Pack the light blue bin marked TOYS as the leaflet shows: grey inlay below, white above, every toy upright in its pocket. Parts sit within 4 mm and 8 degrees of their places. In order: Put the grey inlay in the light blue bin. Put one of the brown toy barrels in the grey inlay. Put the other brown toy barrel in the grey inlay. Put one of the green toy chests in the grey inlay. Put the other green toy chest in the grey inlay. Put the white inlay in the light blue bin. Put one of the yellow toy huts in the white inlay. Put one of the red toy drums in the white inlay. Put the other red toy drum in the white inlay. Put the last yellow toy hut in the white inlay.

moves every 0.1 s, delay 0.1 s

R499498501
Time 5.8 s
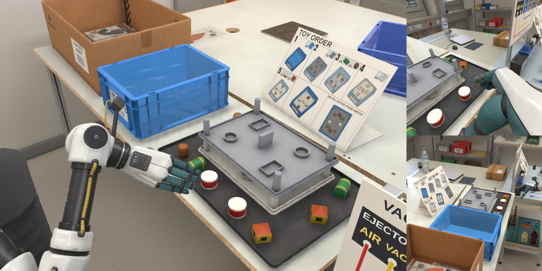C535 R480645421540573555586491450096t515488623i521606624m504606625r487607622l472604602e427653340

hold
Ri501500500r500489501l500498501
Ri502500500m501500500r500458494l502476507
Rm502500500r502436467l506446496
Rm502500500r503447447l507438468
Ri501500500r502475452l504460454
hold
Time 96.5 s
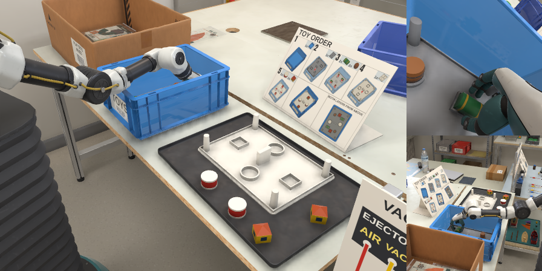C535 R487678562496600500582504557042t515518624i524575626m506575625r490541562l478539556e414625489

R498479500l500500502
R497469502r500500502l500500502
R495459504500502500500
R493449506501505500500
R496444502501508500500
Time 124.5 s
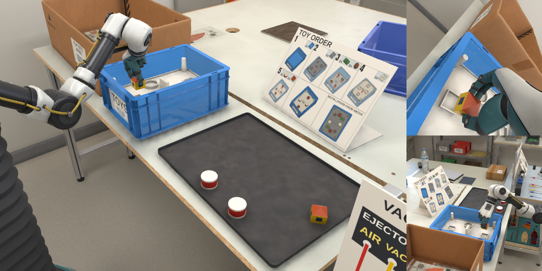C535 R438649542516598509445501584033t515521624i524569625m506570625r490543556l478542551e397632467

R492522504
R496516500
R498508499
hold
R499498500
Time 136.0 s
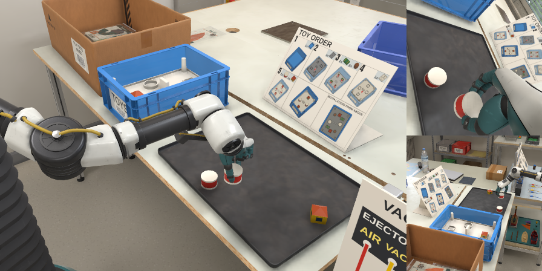C535 R516659436513599500521497598040t515519624i524574625m506574625r490543556l478542551e431605389

R489483519503497502500
R486479526504496503500
R483474536505495504500
R481471544506495504500
R481471549504496504500
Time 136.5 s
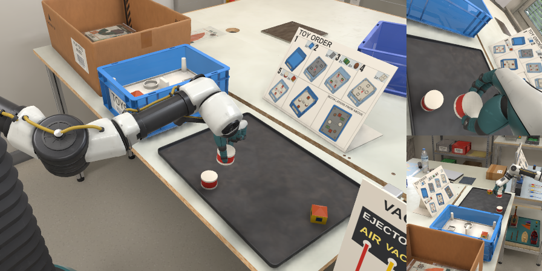C535 R510649451508599508514491599040t515519624i524574625m506574625r490543556l478542551e432605393

R481474551502497503500
R482476554501499502500
R482478556500500502500
R482480557499502501500
R481482557497503500500
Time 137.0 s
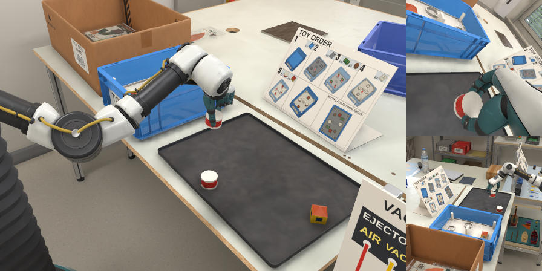C535 R503638477504599510513490599040t515519624i524574625m506574625r490543556l478542551e433613412

R481484556497504499500
R480485557497504499500
R479487556497505498500
R477488556496506498500
R476489556496506497500
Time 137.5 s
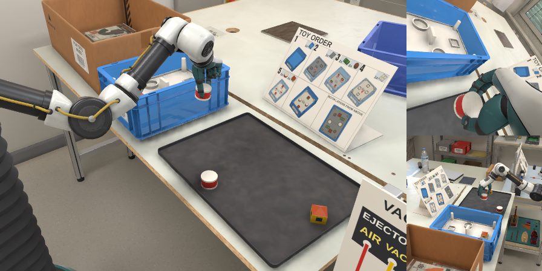C535 R495632505506600504521495598040t515519624i524574625m506574625r490543556l478542551e427617440

R474490556496506497500
R473492554497507497500
R472494554498507496500
R470498553498507496500t500513498i500493499m500493498
R469503552498506496500
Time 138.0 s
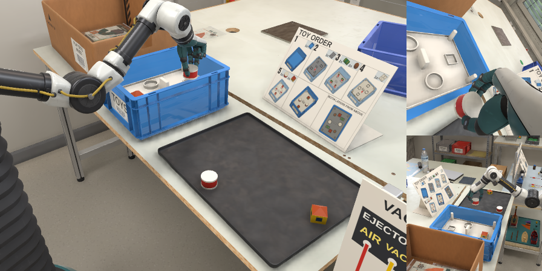C535 R483630532510599498531499595040t515519624i524574625m506573625r490543556l478542551e415614466

R471515546498506496500
R475528539499506496500
R482541525499505497500
R490546513500503498500
R496542505500502499500
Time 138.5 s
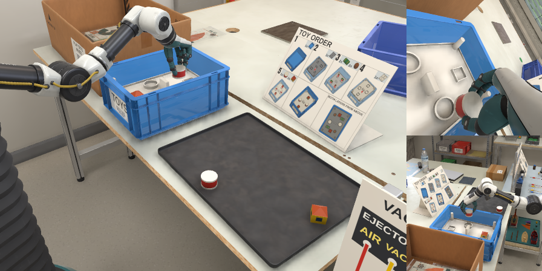C535 R474642548514599494539500592040t515519624i524573625m507573625r490543556l478542551e405615476

R498535501
R498525500
R497518499
R498508500
R498502500
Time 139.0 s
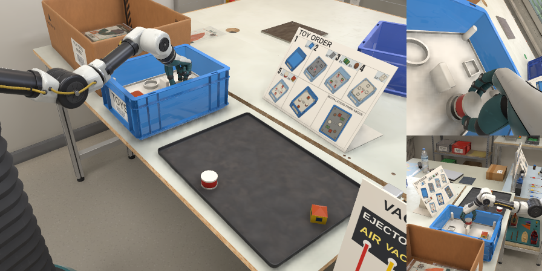C535 R474657549514599494540500592040t515519624i524573625m507573625r490543556l478542551e402620475

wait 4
R499498499
hold
hold
R500499498501500500500
hold
R500501498t502514498m499493498
R499502500
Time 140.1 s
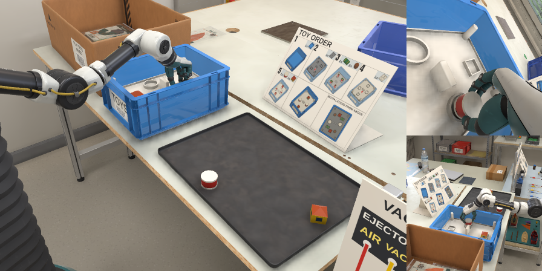C535 R474658549514599495540499592040t515519624i524573625m507573625r490543556l478542551e402620474

R498505499
R498506500
R498507499
R498508499
R499508499
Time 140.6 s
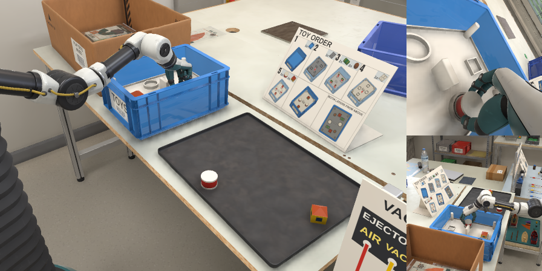C535 R474660549515599495540498592039t516519624i525573625m506573625r490543556l478542551e402621474

hold
hold
hold
Rt500510499i499494500m500496499
Rt500503500i500498500m500499500
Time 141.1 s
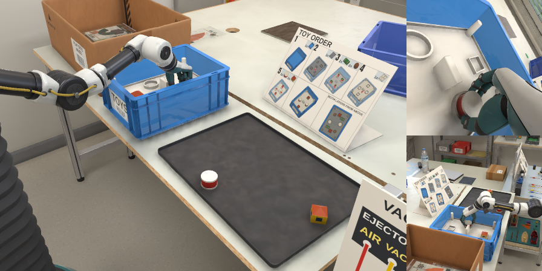C535 R474662549514599495540499592039t516519624i525574625m505573625r490543556l478542551e402621474

Rt500499500i500501500m500501500
Rt500497500i500503500m500503500
Rt500495500i500505500m500505500
Rt500491500i499510500m500511500r500498504l500498504
Rt500493500i499507500m501508500l500499503
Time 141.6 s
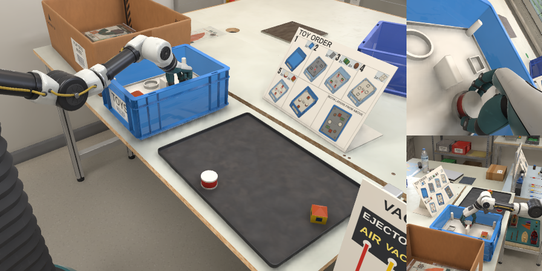C535 R474663549514599495540499592047t516515625i525578626m505577625r490543556l478542551e402621474

Rt500496500r500498507l501498506
Rr500500504
Rr500500502l500500503
R498497499r500500502l500500502
R499491499r500500502l500499502
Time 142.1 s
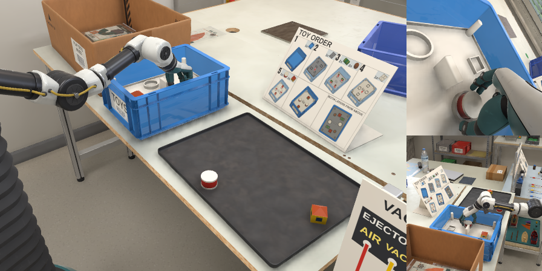C535 R474663549514599495540499592059t515509625i524584626m506584625r490541563l478540557e402621474

R499483499l501499502
R498471501500500501500r500500502
R495463501500500502500
R495452496500499504500r500499501
R498447488500498506500r500499501
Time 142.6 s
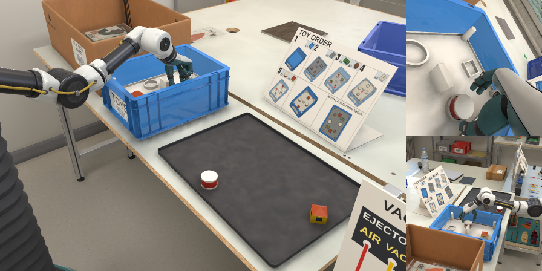C535 R474652549513599495540499592059t516509625i524584626m506584625r490541565l479539559e403618475

R507451473500496508500
R516463460500495509500t499498500i500502500m500502500
R523479449501494509500
R525490445502494509500
R524499442502495509500
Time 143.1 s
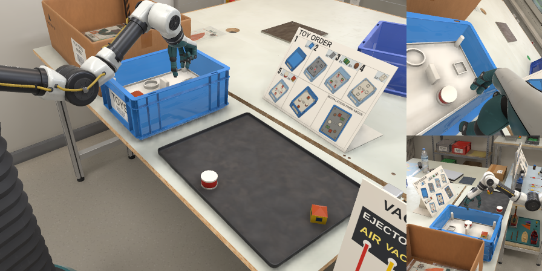C535 R478635535502600497534503594062t515508625i524585626m506585625r490540566l479539559e413615468

R523503442503495509500
R521506442504496508500
R520508442504496508500
R518510441504497507500
R517512442504498507500
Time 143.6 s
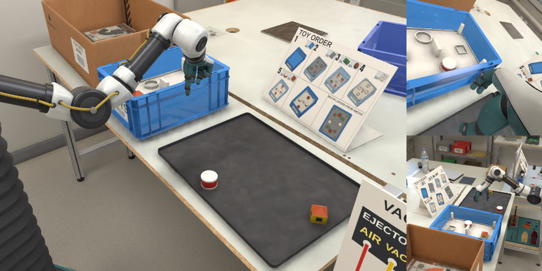C535 R488637507488599502526501597063t515508625i524585626m506585625r490540566l479539559e427617443

R515515442503499506500
R514516443503500505500
R512519443503501504500
R512521445502503504500
R511525445501504503500
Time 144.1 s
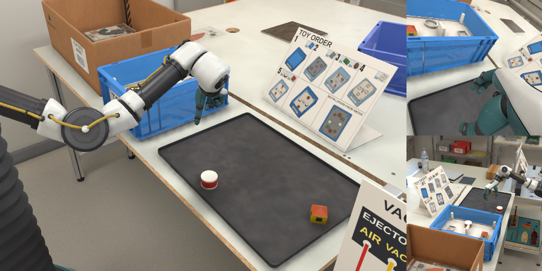C535 R496646477478597508525498597063t515508625i524585626m506585625r490540566l479539559e432614412

R510528449500505502500
R509531454499506502500
R508532461499506501500
R505532472499505501500
R502530482499503500500
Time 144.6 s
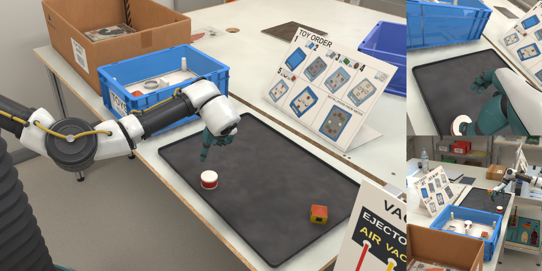C535 R501661455476596510533499594063t515508625i524585626m506585625r490540566l479539559e431612400

R499524493
R498517498
R498508501
hold
hold
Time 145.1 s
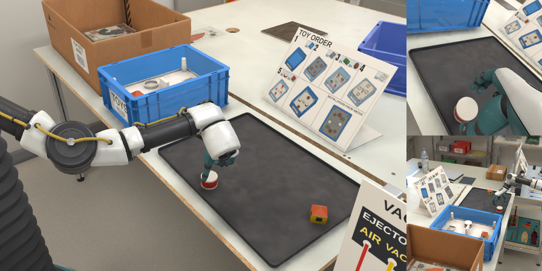C535 R501671452475596510535500594063t515508625i524585626m506585625r490540566l479539559e430615403

hold
hold
hold
R497498500
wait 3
R498502500
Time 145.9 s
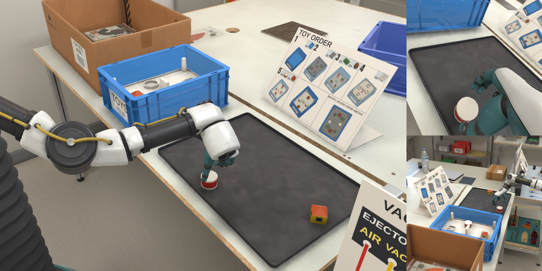C535 R501671452476597509535500594063t515508625i524585626m506585625r490540566l479539559e430615402

R498507500
R497512500
R497513500
R498512500
R498509500
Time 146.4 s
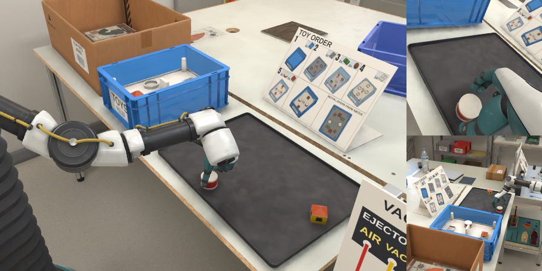C535 R501677451476596509535500594063t515508625i524585626m506585625r490540566l479539559e430616405

hold
R497500500
hold
Rt500504500i500495500m500495500
hold
Rt500504500m500495500
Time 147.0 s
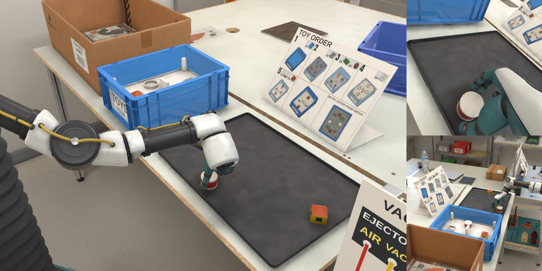C535 R501679452476597510535500594057t515510625i524582626m506582625r490540566l479539559e430617407

Rt500504500i500495500m500495500
Rt500504500i500495500m500495500
Rt500504500i500495500m500495500
Rt500504500i500494500m500495500
Rt500504500i500494500m500495500
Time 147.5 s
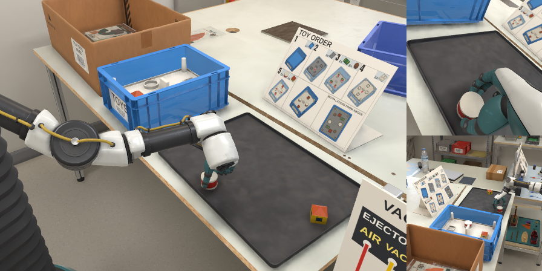C535 R501679452476597509535500594045t515515625i524575626m506575625r490540566l479539559e430617407

Rt500504500i500494500m500495500
Rt500499500i500499500m500498500
Rt501506499i499497499r500500499
Rt501512499i499495499m500497499r500500497l500500498
Rt501516497i499493498m500495498l501500497
Rt501514498r500500497
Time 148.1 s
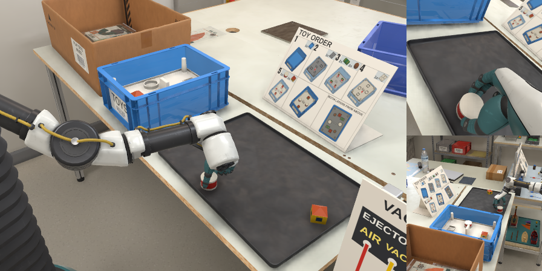C535 R501679452476597509535500594041t515517625i524572626m506572626r490540564l479539558e430617407

R498495500t501514498i499491499m500493498r500500497l501501497
R498491500r500500497
R498484500r500500497l500500498
R497477500i499492498r500500497l500500498
R496470504
